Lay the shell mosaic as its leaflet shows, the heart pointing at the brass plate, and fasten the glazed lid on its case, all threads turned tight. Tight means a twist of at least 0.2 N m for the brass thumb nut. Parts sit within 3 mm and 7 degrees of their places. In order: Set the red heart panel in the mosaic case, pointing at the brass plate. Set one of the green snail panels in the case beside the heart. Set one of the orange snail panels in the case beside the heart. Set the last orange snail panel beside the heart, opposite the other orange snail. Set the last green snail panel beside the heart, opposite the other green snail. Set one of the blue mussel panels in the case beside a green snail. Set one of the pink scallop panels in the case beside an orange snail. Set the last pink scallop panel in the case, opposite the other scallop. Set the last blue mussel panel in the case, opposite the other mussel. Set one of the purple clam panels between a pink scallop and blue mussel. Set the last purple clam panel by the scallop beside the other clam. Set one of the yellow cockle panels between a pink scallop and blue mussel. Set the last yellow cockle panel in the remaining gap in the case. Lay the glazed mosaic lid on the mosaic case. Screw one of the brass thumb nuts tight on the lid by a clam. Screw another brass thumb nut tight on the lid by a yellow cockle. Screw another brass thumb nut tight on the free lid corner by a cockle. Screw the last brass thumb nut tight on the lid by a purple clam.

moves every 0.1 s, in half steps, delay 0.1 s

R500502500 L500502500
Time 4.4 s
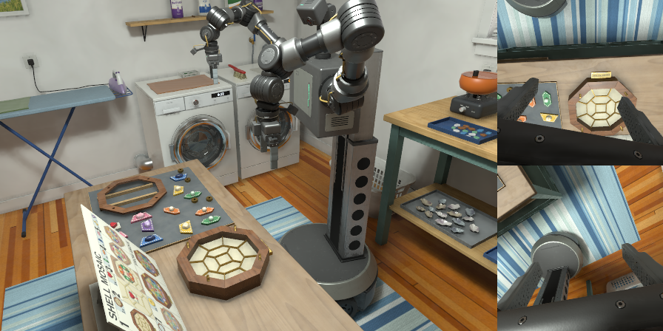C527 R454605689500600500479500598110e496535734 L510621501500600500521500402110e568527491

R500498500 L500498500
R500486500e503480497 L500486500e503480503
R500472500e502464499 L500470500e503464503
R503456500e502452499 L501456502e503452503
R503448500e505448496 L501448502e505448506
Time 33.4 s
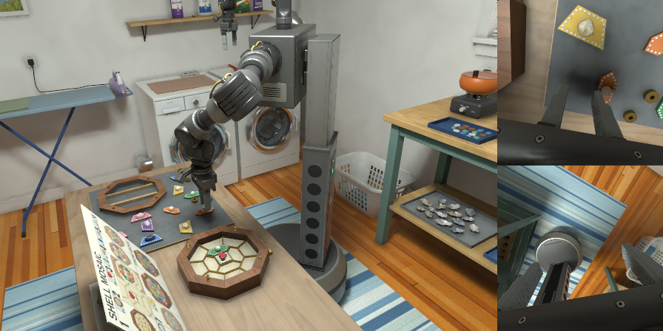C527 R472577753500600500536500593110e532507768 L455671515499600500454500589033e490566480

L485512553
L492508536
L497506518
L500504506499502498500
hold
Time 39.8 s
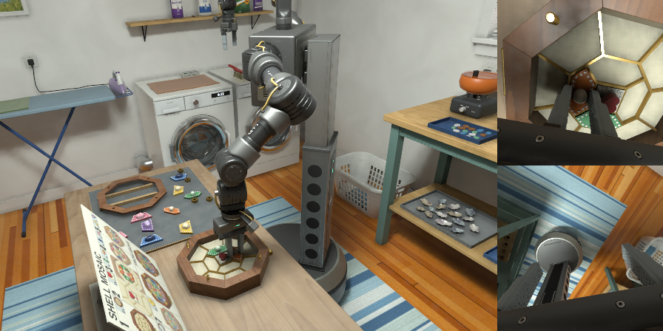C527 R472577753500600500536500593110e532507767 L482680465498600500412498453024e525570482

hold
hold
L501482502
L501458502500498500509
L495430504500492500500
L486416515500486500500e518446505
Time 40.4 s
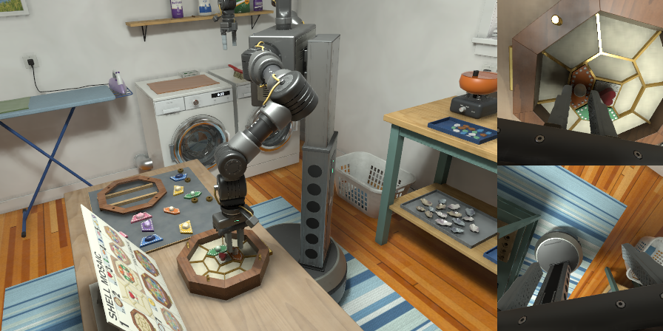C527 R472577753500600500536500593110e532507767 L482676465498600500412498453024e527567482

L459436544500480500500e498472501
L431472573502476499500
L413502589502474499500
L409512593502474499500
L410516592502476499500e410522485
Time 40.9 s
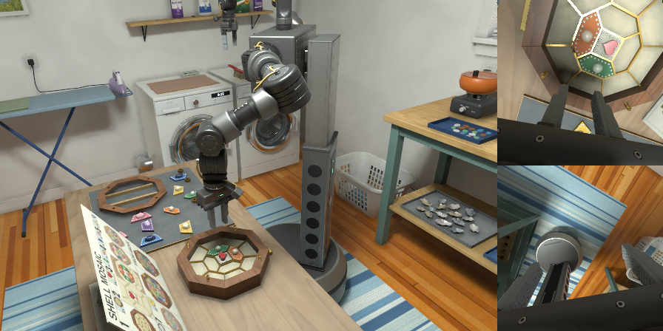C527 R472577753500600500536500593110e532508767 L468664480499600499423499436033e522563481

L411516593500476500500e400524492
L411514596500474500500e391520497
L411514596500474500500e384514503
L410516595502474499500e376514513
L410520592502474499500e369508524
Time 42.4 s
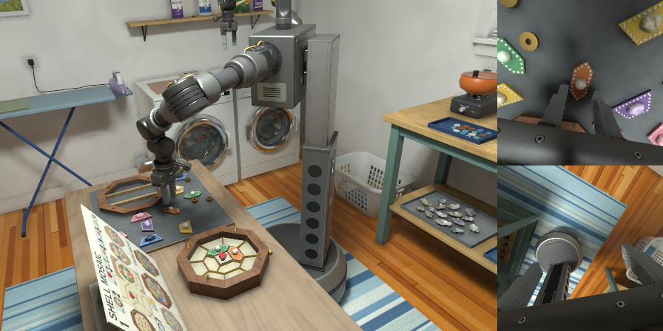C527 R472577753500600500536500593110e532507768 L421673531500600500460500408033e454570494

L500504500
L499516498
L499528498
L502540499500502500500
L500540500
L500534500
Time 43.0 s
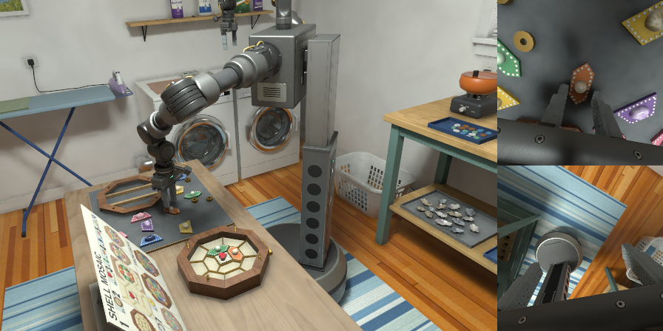C527 R472577753500600500536500593110e532507768 L421678531500600500459500409033e452571495

L498524501
L500514500
hold
hold
L500502500500500500467
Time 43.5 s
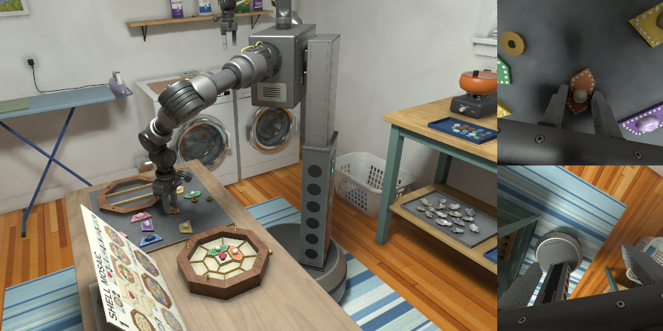C527 R472577753500600500536500593110e532507768 L421683531500600500459500409033e450573497

hold
hold
hold
hold
hold
L500484500
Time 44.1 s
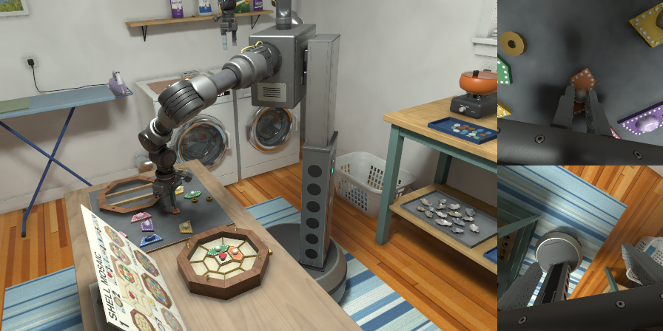C527 R472577753500600500536500593110e532507768 L421683531500600500459500409016e450573497

L502462499
L505434493500506500500
L513420481500514500500
L531434447500520500500
L550462414500524500500
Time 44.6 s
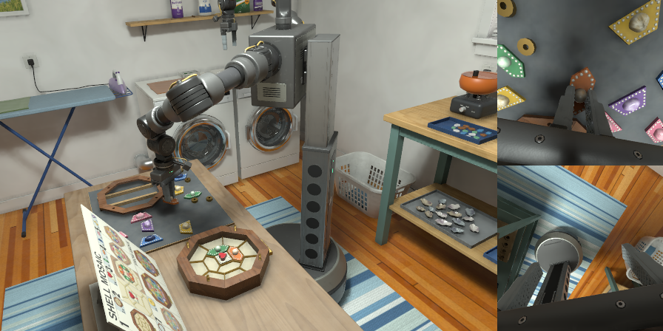C527 R472577753500600500536500593110e532507768 L422669528499600500453500412016e457570492

L562484395502526499500e622502454
L565492392499526498500e619508463
L565494395499524498500
L565492395499524498500
L565492392500526500500
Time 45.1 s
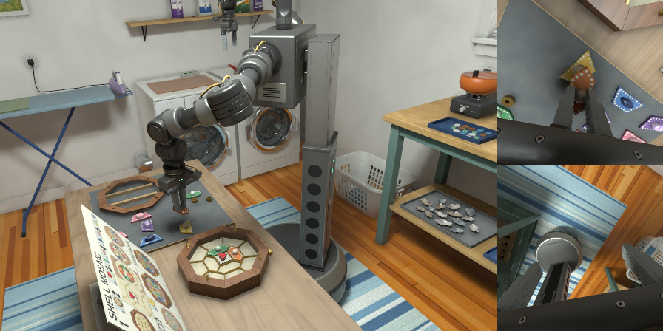C527 R472577753500600500536500593110e532507768 L438664501500600500435500424016e485570481

L564494394498526501500e593492494
L564500391498526501500e580496497
L564506394500526500500
L562514398499524498500
L554520407497522500500
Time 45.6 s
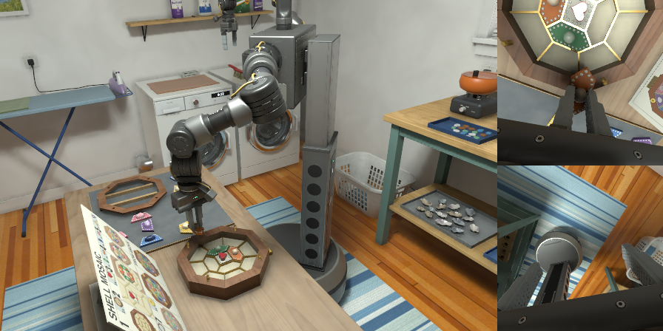C527 R472577753500600500536500593110e532508767 L453663476500600501420501439016e507568479

L547520420497520500500
L537516436498516501500
L527512455498510501500
L518510471
L508504485500502500500
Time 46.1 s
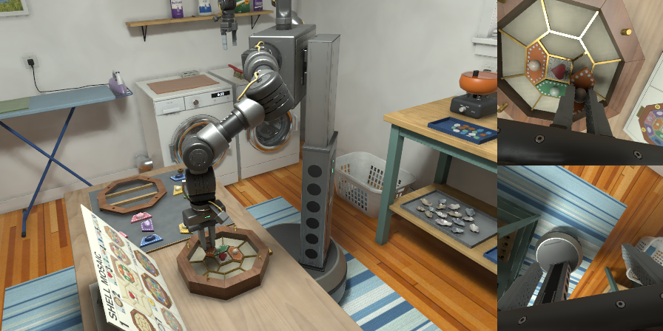C527 R472577753500600500536500593110e532507767 L464667457500600500412500453016e511566479

hold
hold
hold
hold
L501522502498500501500e506514500
L500540503
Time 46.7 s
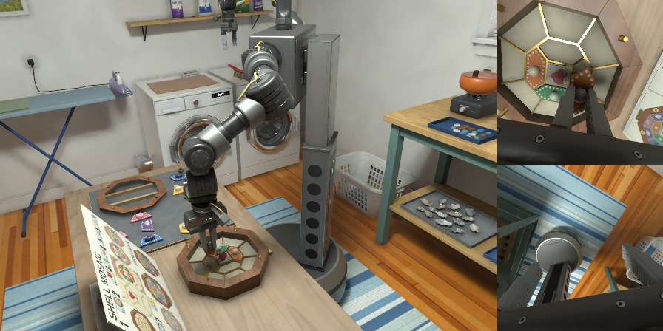C527 R472577753500600500536500593110e532507767 L465668455500600500412500453016e511566479

L500550500497498503500
L499548498
L500538500
L500526500
L500518500
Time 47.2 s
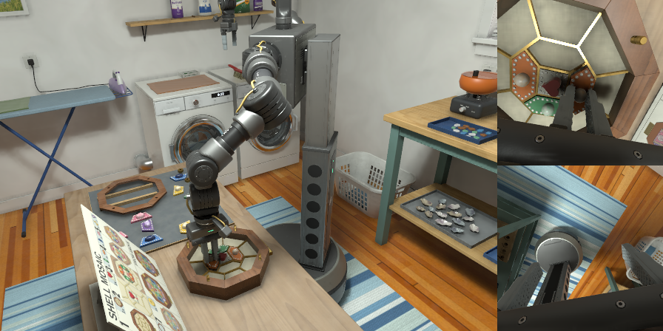C527 R472577753500600500536500593110e532507768 L465678456498600499412498453016e509572479

L500514500
L500510500
hold
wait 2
L500504500501500502510
L500504500501500502508
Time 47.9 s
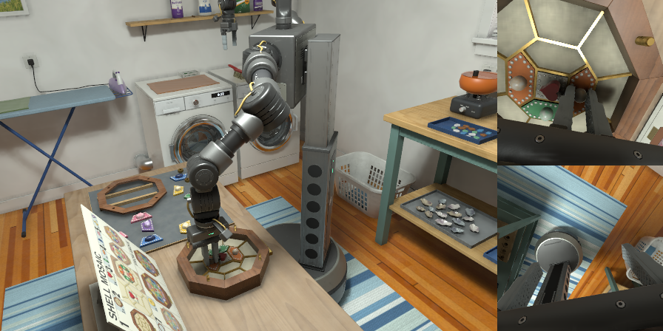C527 R472577753500600500536500593110e532507768 L465680456498600499412498453016e508574480

hold
hold
hold
hold
L500482500
L500458500500502500509
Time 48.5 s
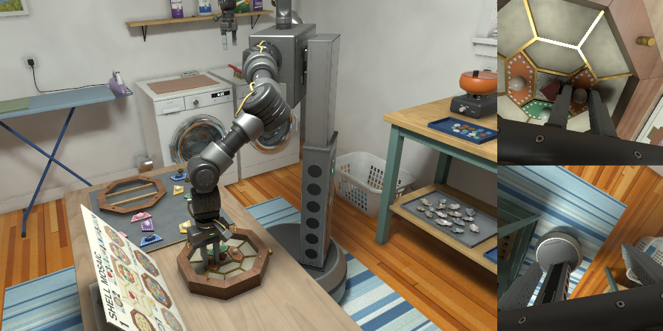C527 R472577753500600500536500593110e532507768 L465680456498600499412498453024e508574480

L498428507499516498500e527458500
L494414521499530498500e530448503
L483436560500542500500
L472472599500550500500
L463500622500554500500
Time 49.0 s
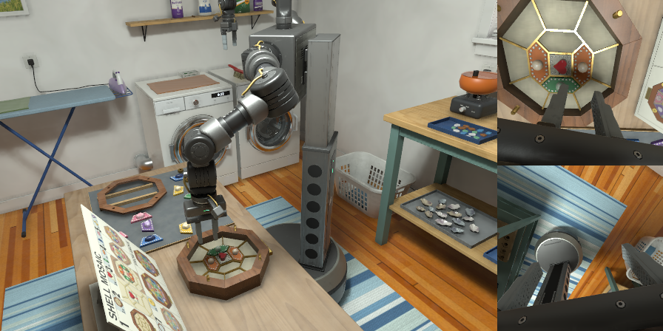C527 R472577753500600500536500593110e532507768 L463664464498600499404497474033e514564480

L462510626500554500500e475500498
L463514628502554499500e458506497
L464514627502554499500e442508497
L464514627502554499500e425508499
L463514628500554500500e412508505
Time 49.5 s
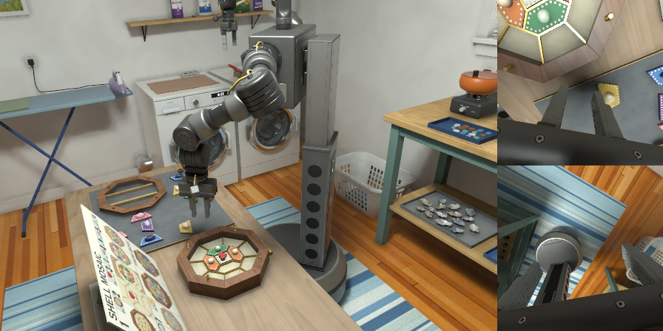C527 R472577753500600500536500593110e532507767 L454666496498600499402498522033e505564479

L463512625499552498500e397514510
L463512625500552497500
L463514625502552499500
L466518622502552499500
L466520620502552499500
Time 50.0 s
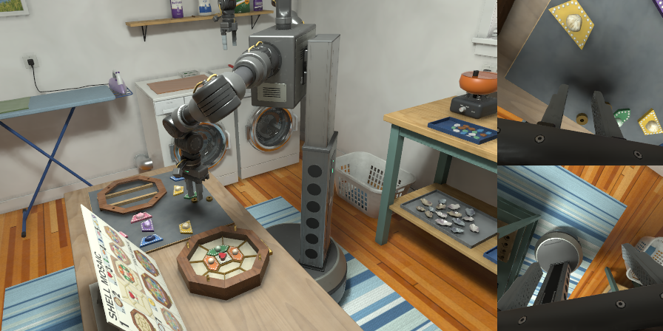C527 R472577753500600500536500593110e532507768 L445669528499600500423499564033e476568483

L468522610502548499500
L474520595502542499500
L478516578500532500500
L485512556500522500500
L491508535500512500500
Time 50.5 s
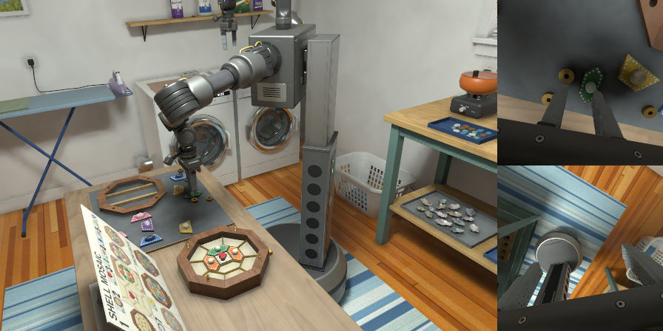C527 R472577753500600500536500593110e532507768 L438673552500600500450500586033e446574499

L496506517
hold
hold
hold
hold
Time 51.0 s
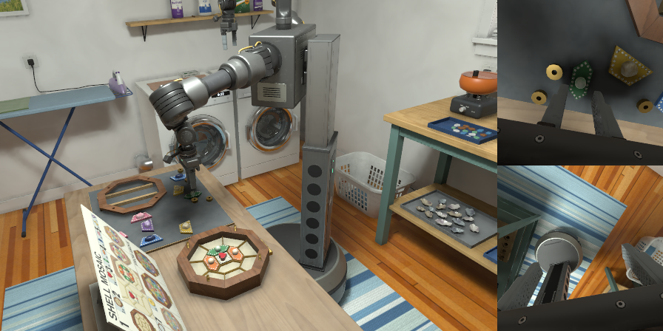C527 R472577753500600500536500593110e532507768 L437674557500600500454500589033e442575504

L500514500
L499528498e494502508
L499540498
L499542498
L500536500
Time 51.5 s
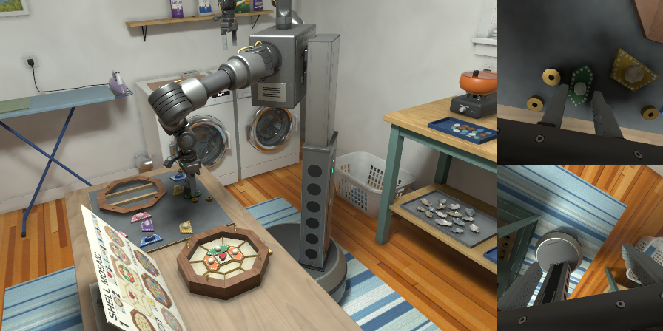C527 R472577753500600500536500593110e532507768 L437679556500600500454500589033e440576505

L500524500
L500514500
hold
L500502500500502500500
hold
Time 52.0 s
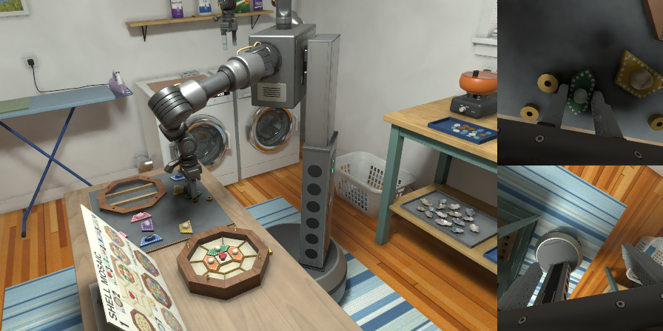C527 R472577753500600500536500593110e532507768 L437683556500600500454500589033e440579506

L500502500500500500467
hold
hold
hold
hold
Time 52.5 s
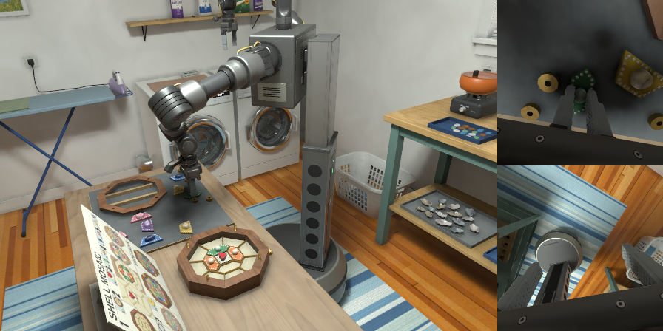C527 R472577753500600500536500593110e532507768 L437683556500600500455500589016e440579506

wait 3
L500484500
L502462499500496500500
L503438495500478500500
L507426483500456500500
L517440456500438500500
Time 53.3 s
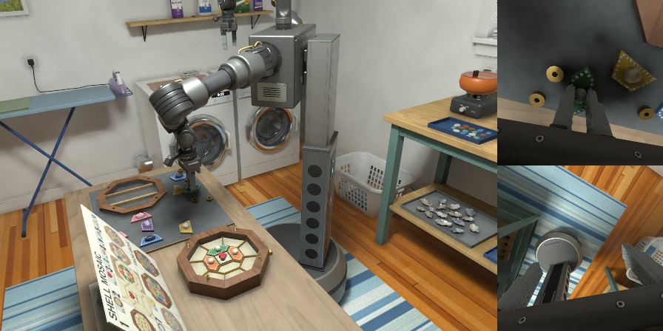C527 R472577753500600500536500593110e532507768 L437674556500600500446500584016e442576504

L530464428500428500500
L537484412500422500500
L538492406500422500500
L538496406502422499500
L538496406499422498500e624488453
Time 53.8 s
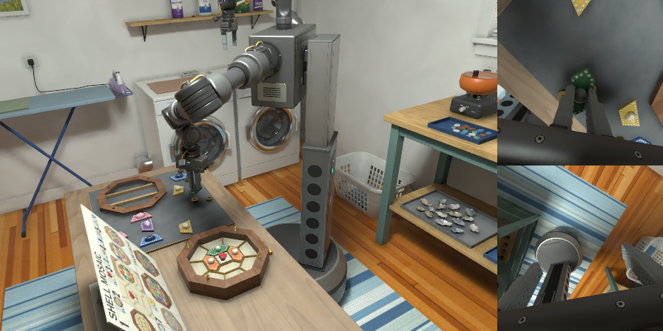C527 R472577753500600500536500593110e532507768 L444666538500600500408499540016e464569489

L539498408499424498500
L539498408500422500500
L541498404500422500500
L538496406498424501500e607492489
L536496407498424501500e597496495
